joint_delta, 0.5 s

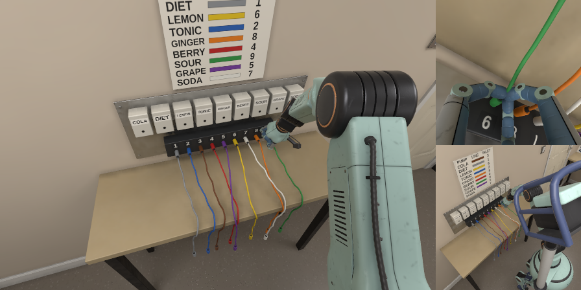R joints 22 37 87 29 26 -137, 612 -206 911, 44 1 -90, -4 100 -1, 0, tips 0 -10 131, 0 0 132, -8 4 131. Torso joints 262. Base. Camera 49 187 1515, 69 -20 -69, -28 -96 0

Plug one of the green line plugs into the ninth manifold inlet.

R497508481486506515517t500518485i477486472m523487477 B500500500
